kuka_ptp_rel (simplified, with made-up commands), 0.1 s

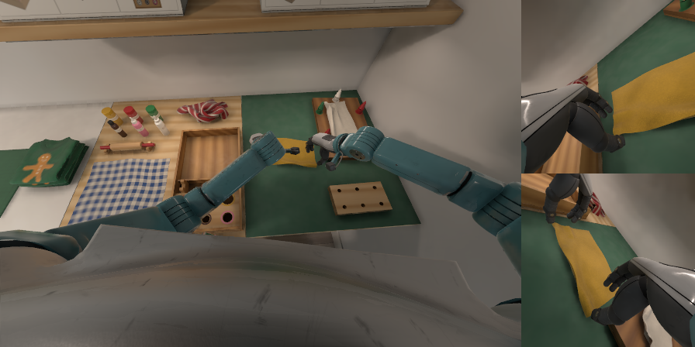R joints 53 45 -74 99 40 -44 30, 499 -162 48, 1 1 -100, 85 53 1, 48, tips 15 15 125, 21 78 126, 4 78 126. L joints 28 -1 -46 89 -21 -93 68, 481 44 47, 1 0 -100, -90 -43 -1, 49, tips 15 -15 124, 21 -79 126, 4 -78 125. Torso joints 327. Base. Camera 124 6 603, 45 4 -89, 10 -100 0

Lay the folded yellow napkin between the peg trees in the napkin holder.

R: PTP_REL {A1 -2.00, A2 -0.45, A3 0.78, A4 0.33, A5 -3.61, A6 -0.68, A7 3.39}
L: PTP_REL {A1 -0.19, A2 -0.09, A3 -0.25, A4 -1.28, A5 -0.05, A6 1.45, A7 0.32}
L: GRIP(48.7)
